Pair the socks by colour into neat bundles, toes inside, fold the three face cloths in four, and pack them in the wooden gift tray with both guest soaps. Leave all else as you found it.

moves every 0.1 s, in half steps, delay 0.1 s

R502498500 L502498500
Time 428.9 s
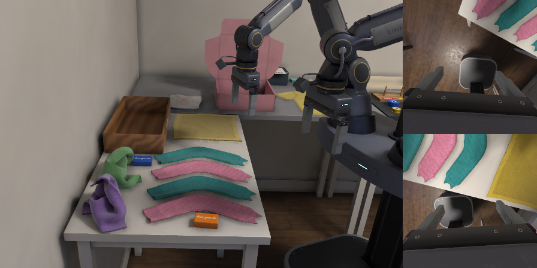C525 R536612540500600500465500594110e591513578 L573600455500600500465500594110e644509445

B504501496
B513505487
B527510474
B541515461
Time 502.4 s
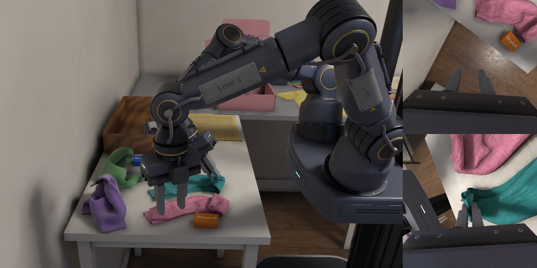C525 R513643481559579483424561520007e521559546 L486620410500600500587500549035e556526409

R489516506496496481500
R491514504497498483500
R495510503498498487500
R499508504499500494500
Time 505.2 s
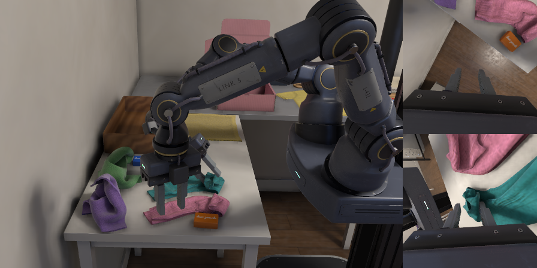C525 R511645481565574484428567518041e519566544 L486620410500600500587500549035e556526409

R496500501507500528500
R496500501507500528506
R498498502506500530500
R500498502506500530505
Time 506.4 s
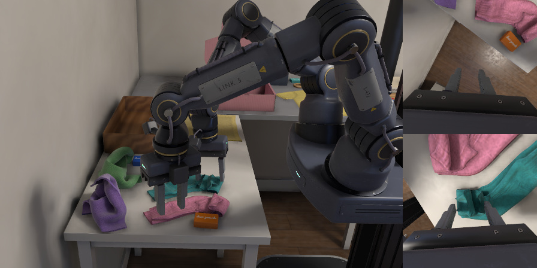C525 R509646482510599497403511524060e531539539 L486620410500600500587500549035e556525409

R480500506504500519500
R476500507504500513500
R472500509
R476500509501500504500
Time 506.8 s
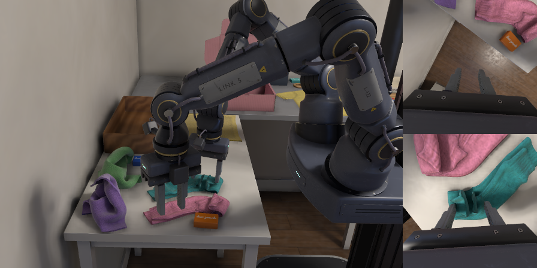C525 R505646483495600501403495524060e534535535 L486620410500600500587500549035e556525409

R478500508
R482500507
R487500505500500502500
R493498503
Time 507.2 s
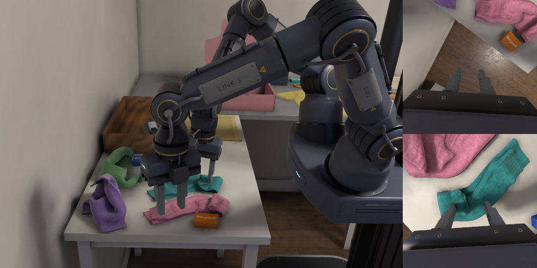C525 R500646484494600501403494524060e533537535 L486620410500600500587500549035e556525409

R498498502
hold
hold
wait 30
R497500504
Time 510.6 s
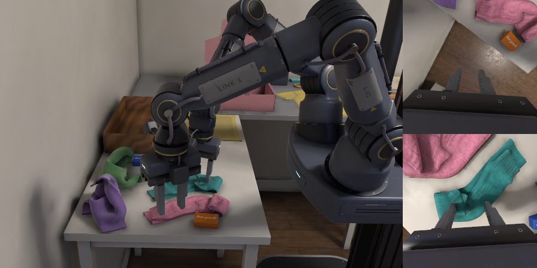C525 R498646484493600501403493524060e533537535 L486620410500600500587500549035e556525409

R491500506
R482500509
R471502513502500500500
R463502513502500502500
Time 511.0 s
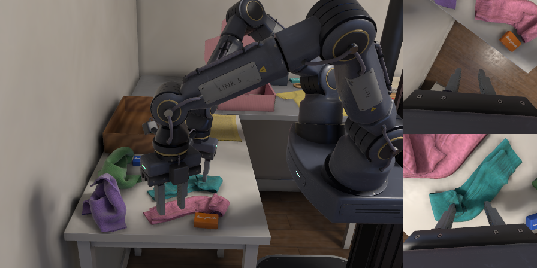C525 R495647485493600501403493524060e532538536 L486620410500600500587500549035e556525409

R459502512
R457498510
R460492506
R469478500
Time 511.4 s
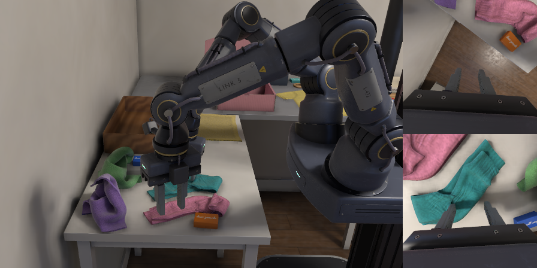C525 R486647487492600502403492524060e530541536 L486620410500600500587500549035e556525409

R483464493
R502464480
R518472471500500500500
R526480464500498498500
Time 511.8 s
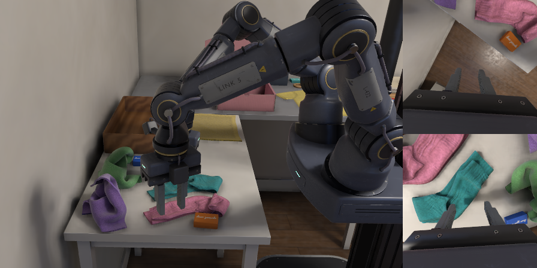C525 R484641485492600502403492524060e530541536 L486620410500600500587500549035e556525409

R527486465
R530490463498498498500
R532490464499498496500
R532492464
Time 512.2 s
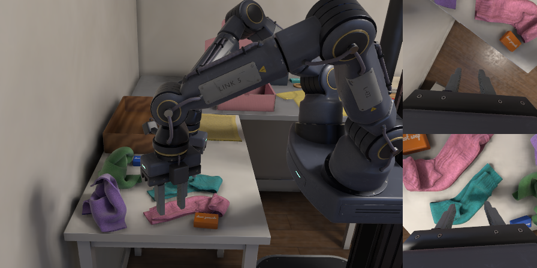C525 R490638477494600502403493522060e532540532 L486620410500600500587500549035e556525409

R532494464500498498500
R531496466500496500500
R531498466
R529500465500498500500
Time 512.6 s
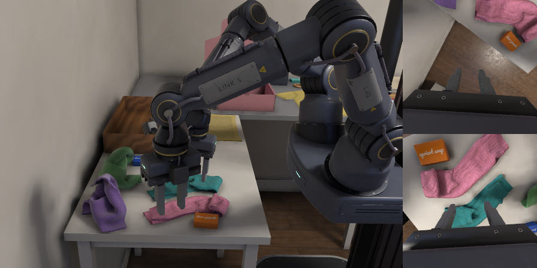C525 R496637469495600502402494520060e533539527 L486620410500600500587500549035e556525409

R530502463500498500500e502508480
R529504465498496500500
R533506468
R531508467500498500500
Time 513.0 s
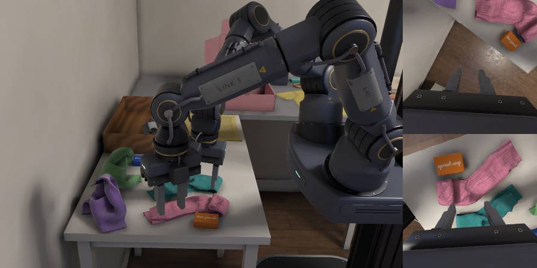C525 R501638462495600501402495519060e534540522 L486620410500600500587500549035e556526409

R529512467500498500500
R524516472
R518518481
R513516488
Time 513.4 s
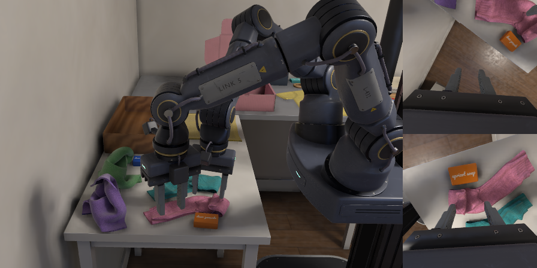C525 R507641455495600501402495517060e535541517 L486620410500600500587500549035e556525409

R507512493
hold
hold
hold
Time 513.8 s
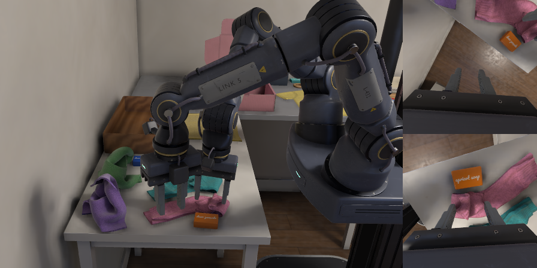C525 R508644453495600501402495517060e535543515 L486620410500600500587500549035e556525409

R500502502
R498506502500500502500
R495510503
R491510504501500504500
R483510505
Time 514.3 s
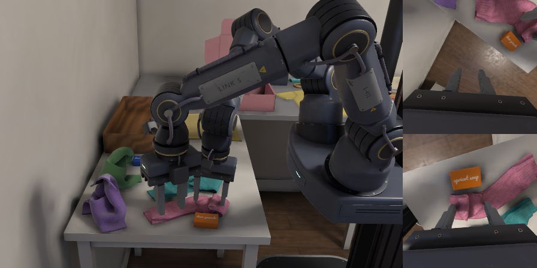C525 R507645454494600501402494517060e535544514 L486620410500600500587500549035e556525409

R476506505499498504500
R472504507
R472502507500500502500
R474500507
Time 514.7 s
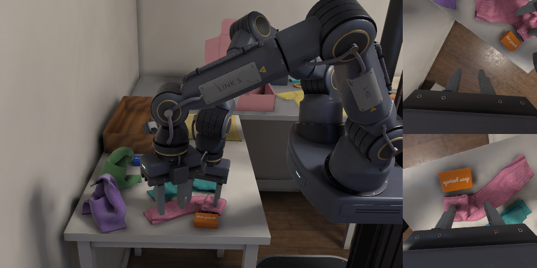C525 R502647454492600501402492517060e534545514 L486620410500600500587500549035e556525409

R476500507
R474500507
R474500507
R474500507
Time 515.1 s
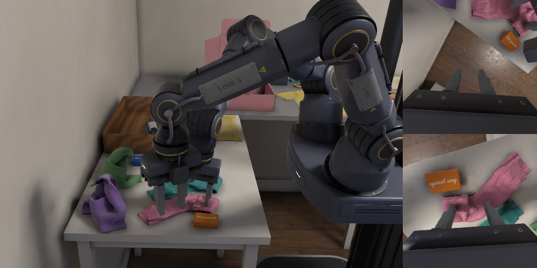C525 R496647455492600501402492517060e532548515 L486620410500600500587500549035e556525409

R474502507
R474502507
R474500507
R476498505
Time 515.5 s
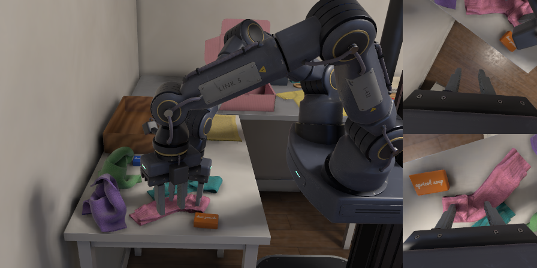C525 R491648457492600501402492517060e531551515 L486620410500600500587500549035e556525409

R480500506
R487500505
R493498503
R498496502
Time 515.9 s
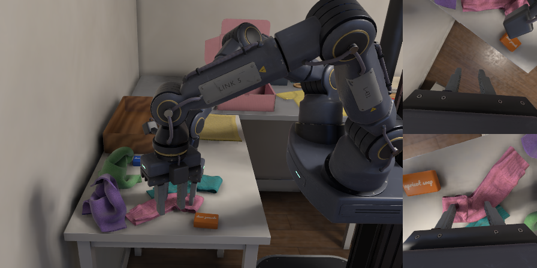C525 R487648457492600501402492517060e529553515 L486620410500600500587500549035e556525409

R500498502
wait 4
R502500500
hold
R502502502
R502502502
R502502502
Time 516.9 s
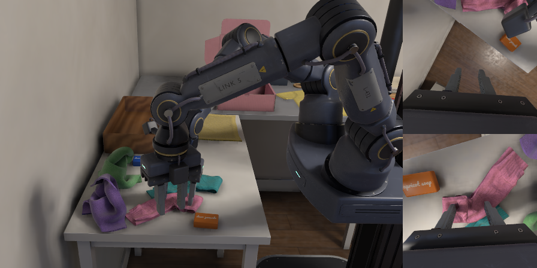C525 R486648457492600501402492517060e529554515 L486620410500600500587500549035e556525409

hold
R506500501
R512500500
R518500500
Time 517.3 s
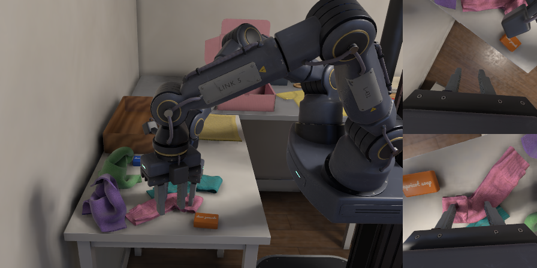C525 R487649457492600501402492517060e529554515 L486620410500600500587500549035e556525409

R520500500
R525502499
R527502499
R529502500
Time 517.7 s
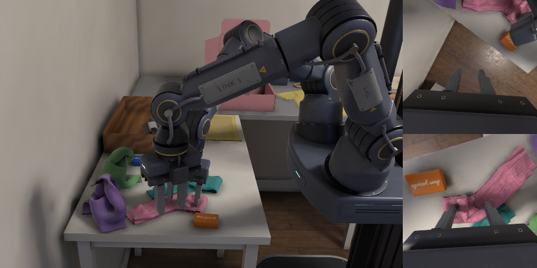C525 R491649457492600501402492517060e530552515 L486620410500600500587500549035e556525409

R524502501
R520502500
R518502500
R514502501
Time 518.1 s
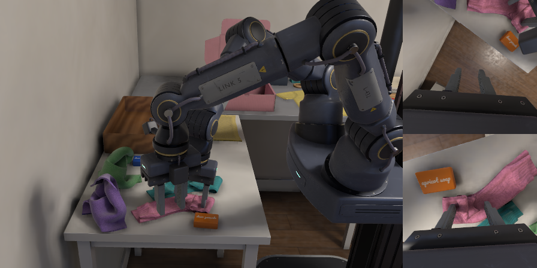C525 R495649456492600501402492517060e531549515 L486620410500600500587500549035e556525409

hold
R504502501
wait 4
R502494502
R504482503 L502498502500500500503
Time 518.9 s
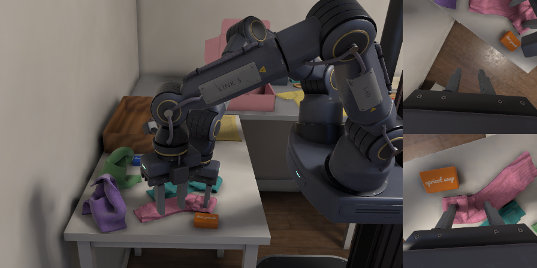C525 R497649456492600501402492517060e532549515 L486620410500600500587500549035e556525409

R503464505 L501498504
R502448511 L499498506500500500505
R507442526 L496498509
R514442542499500496495 L493498513
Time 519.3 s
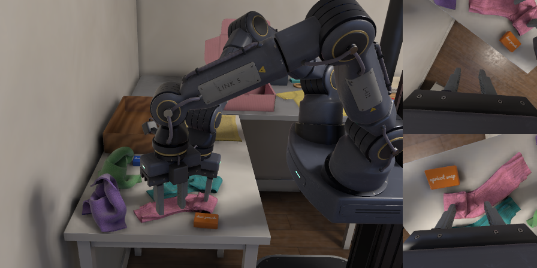C525 R497643457492600501402492517060e533545517 L485620410500600500587500549040e556526409

R522452555499498494500 L491500516
R526462564500498492492 L490500518500500500503
R529468569500498492500 L492502519
R529472571499496494500 L492500521
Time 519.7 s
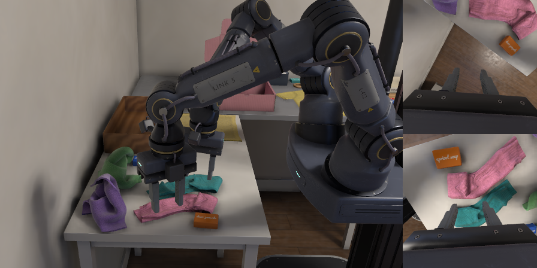C525 R501633468495600501401495516052e536536528 L483620413500600500587500549043e554527410

R528476573499496496500 L489502522
R526478575499498496495 L489502526500500500503
R522478574500498498500 L488504530
R518478573500496498500 L487504534
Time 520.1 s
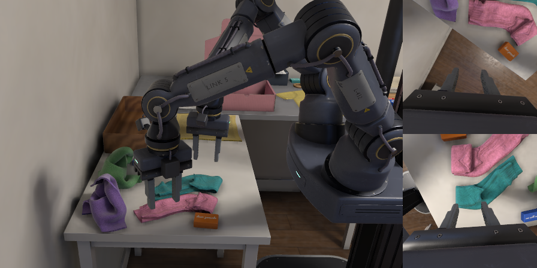C525 R506628482499600500401499514047e540528541 L481621418500600500587500549046e551528412

R518478575 L486508540
R518480575500496500496 L485512546500502502500
R517482577 L482514549
R517484577500496500500 L484516550500502500503
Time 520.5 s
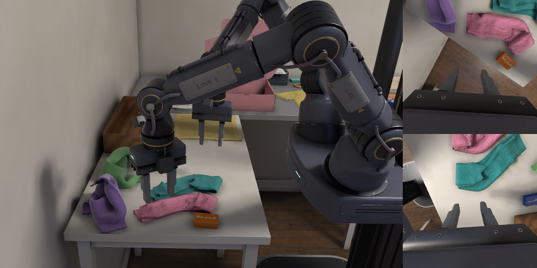C525 R509623498499600500401499512043e546522553 L477623426500600500587500549046e547529415

R515486577500496498500 L484518548
R514488574502496498497 L485520546
R513490576502496500500 L485520542
R513494578500496500500 L488520538
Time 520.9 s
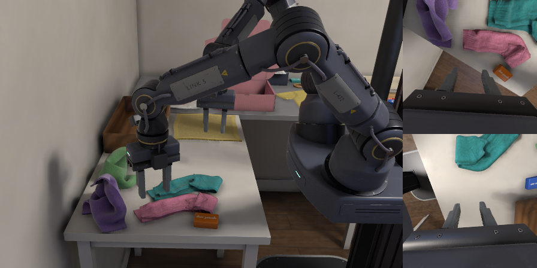C525 R512621513500600500400500509040e554518563 L474627435500600500588500548049e542533420

R512498580500496500500 L489524535500502500500
R511498580500494500496 L490526531
R509498577500494500500 L491530527500502502500
R511498578500494500500 L493534527500502502500
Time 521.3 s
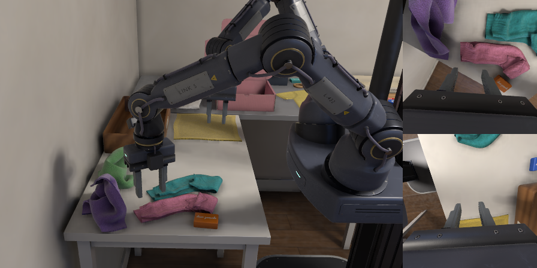C525 R514620530500600500400500505036e563516572 L471632443501600500588499547049e537536424

R509500569502494500500 L494532521
R508500561502494500500 L494530517
R506498542 L496520511
R503498527500498500500 L498512508500502500500
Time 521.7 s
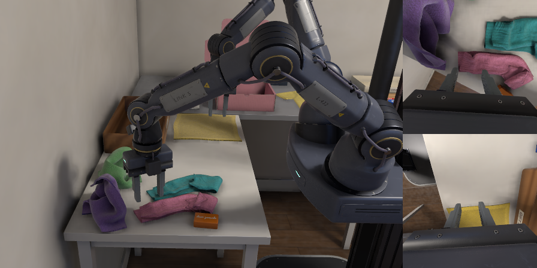C525 R516620544499600500400499501036e570514577 L469639447500600500589500546049e534540427

R502498513 L502504502
hold
hold
hold
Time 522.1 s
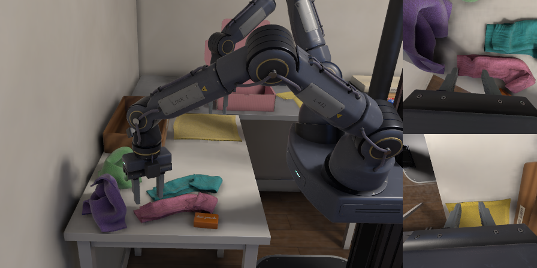C525 R516620548500600500400500500036e571514578 L469641448500600500589500546049e533542427

hold
R502500498
R503500496 L500500498
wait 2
L502498498
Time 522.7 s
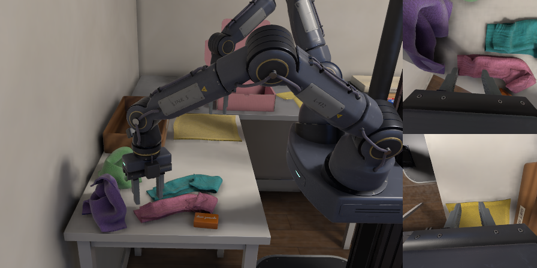C525 R516620547500600500400500500036e571514578 L469641448500600500589500546049e533542427

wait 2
L502502500
L502506500
L504516499
L504522499
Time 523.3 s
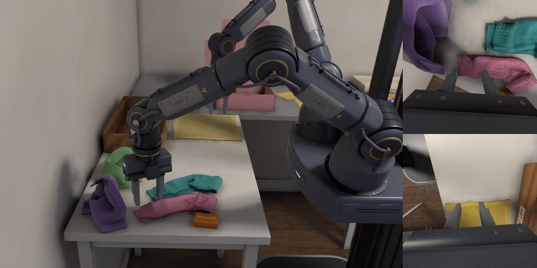C525 R516620547500600500400500500036e571514578 L469642448500600500589500546049e532542427

L502524498
L502524500
L502518500
L502512500
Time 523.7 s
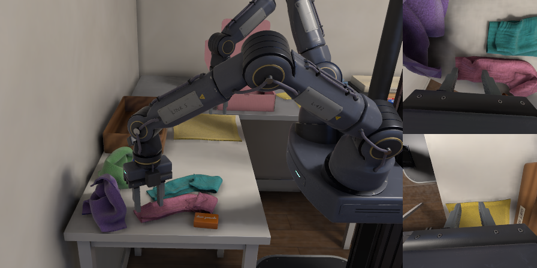C525 R516620547500600500400500500036e571514578 L469647448500600500589500546049e531544427

L502504498
hold
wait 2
L502500500
L502504500
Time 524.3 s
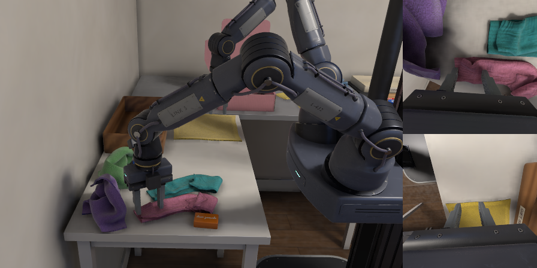C525 R516620547500600500400500500036e571514578 L469649448500600500589500546049e530545427

L502506500
L502506500
L502506500
L502508498
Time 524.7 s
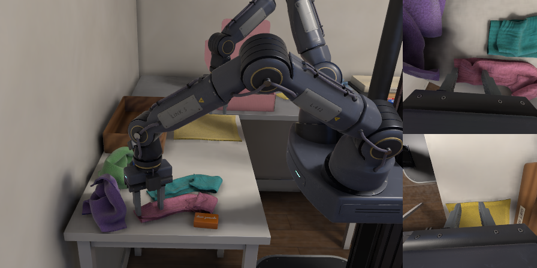C525 R516620547500600500400500500036e571514578 L469650448500600500589500546049e530546428

L502508498
L502506500
L502506500502500500494
L502508500
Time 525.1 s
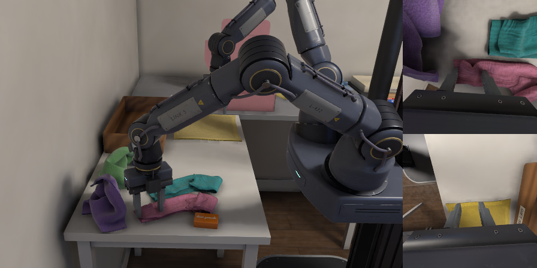C525 R516620547500600500400500500036e571514578 L469651448500600500589500546049e530547428

L502506500500500500500
hold
hold
hold
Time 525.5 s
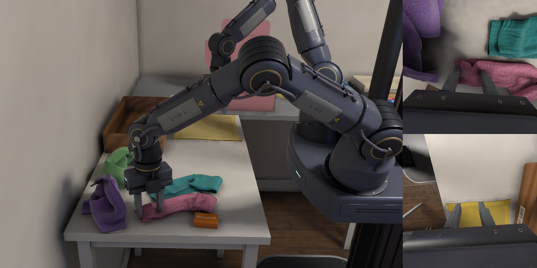C525 R516620547500600500400500500036e571514578 L469651448500600500589499546044e529547427

L502504498500500502495
L506504501
L508504502500500500494
L510506502
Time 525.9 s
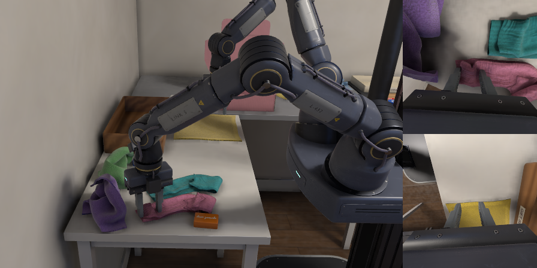C525 R516620547500600500400500500036e571514578 L469651448500600500589500546039e530546427

L508506502500500500494
L509504504
L510506502500500500495
L509506504
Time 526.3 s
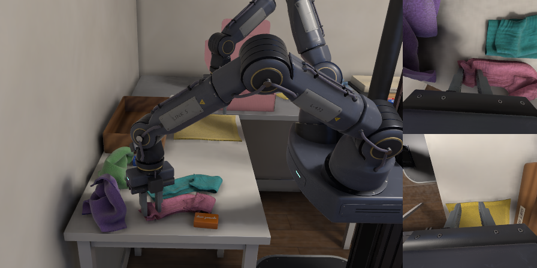C525 R516620547500600500400500500036e571514578 L470651449500600500589500546027e530546427

L510506502500500500494
L511506504
L509506504500500500492
L511506504500500500492
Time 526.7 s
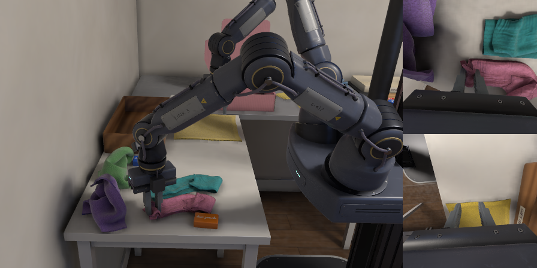C525 R516620547500600500400500500036e571514578 L471651449500600500589500546016e530545428

L512506502
L515506505
L513506505
hold
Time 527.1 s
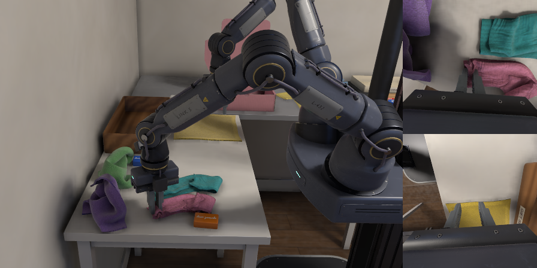C525 R516620547500600500400500500036e571514578 L473651450499600500589500546009e531544428

hold
hold
L506502501
L506498501498502500500
L505492503497504504500
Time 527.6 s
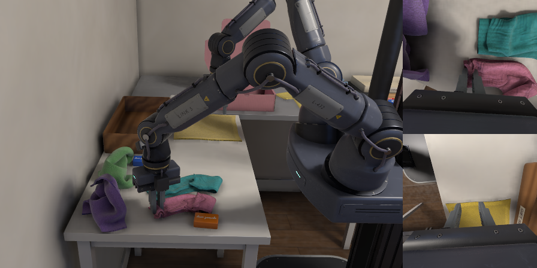C525 R516620547500600500400500500036e571514578 L474651450500600500589500546008e531543428

L507482504497506505500
L510476502496508507500
L510472502494510509500
L513474505494510511500
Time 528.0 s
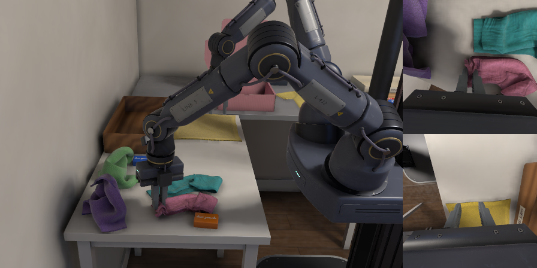C525 R516620547500600500400500500036e571514578 L475648451495600498591505541008e533540429

L515476507494510511500
L519478508493512513500
L521480508495512513500
L523484509495512513500
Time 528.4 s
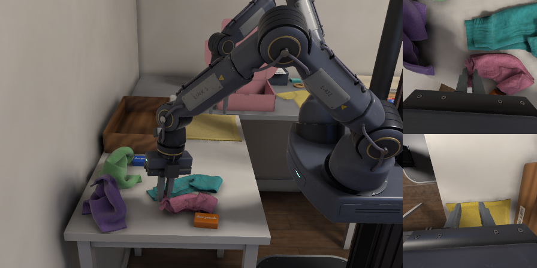C525 R516620547500600500400500500036e571514578 L478643452486599494593515533008e538533431

L523486509495514513500
L525492509495516513500
L525496507495516513500
L525498505495516513500
